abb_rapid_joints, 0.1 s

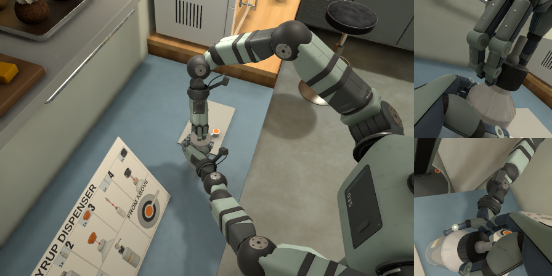R joints 126 18 -18 75 -50 -55 -85, 509 -305 200, 2 -16 -99, -16 97 -17, 55, tips 13 6 104, 20 73 105, 6 73 105, -8 34 55. L joints 71 -14 61 53 -15 11 -10, 508 -308 129, -16 -93 -34, -99 17 0, 65, tips 13 -1 105, 17 -79 105, 3 -79 105, -10 -79 102. Torso joints 731. Base. Camera 462 347 989, 2 -62 -79, -99 -12 7
T_ROB_R: MoveAbsJ [125.6,18.2,-17.7,75.1,-49.9,-54.6,-84.6], vmax, fine, tool0;
T_ROB_R: g_MoveTo 54.7;
T_ROB_R: Set_thumb [12.6,5.5,104.4];
T_ROB_R: Set_index [19.7,72.7,105.4];
T_ROB_R: Set_middle [5.6,73.0,105.2];
T_ROB_R: Set_ring [-8.4,34.0,55.5];
T_ROB_L: MoveAbsJ [71.2,-13.9,61.0,53.4,-14.6,10.6,-10.4], vmax, fine, tool0;
T_ROB_L: g_MoveTo 65.3;
T_ROB_L: Set_thumb [12.7,-1.0,104.8];
T_ROB_L: Set_index [17.5,-78.6,105.2];
T_ROB_L: Set_middle [3.3,-79.3,105.2];
T_ROB_L: Set_ring [-10.1,-79.0,102.2];
Set_torso [730.9];
Set_base [0.0,0.0,0.0];

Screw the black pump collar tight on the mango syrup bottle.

T_ROB_R: MoveAbsJ [119.1,17.6,-15.0,63.5,-59.5,-69.8,-97.7], vmax, fine, tool0;
T_ROB_R: g_MoveTo 55.1;
T_ROB_R: Set_thumb [12.6,5.6,104.5];
T_ROB_R: Set_index [19.9,73.3,105.3];
T_ROB_R: Set_middle [5.6,73.2,105.2];
T_ROB_R: Set_ring [-8.4,34.0,55.6];
T_ROB_L: g_MoveTo 50.4;
T_ROB_L: Set_thumb [12.9,-26.2,103.8];
T_ROB_L: Set_index [17.7,-64.4,106.4];
T_ROB_L: Set_middle [3.5,-71.4,105.1];
T_ROB_L: Set_ring [-9.7,-75.9,102.4];
Set_base [0.0,-0.1,0.0];
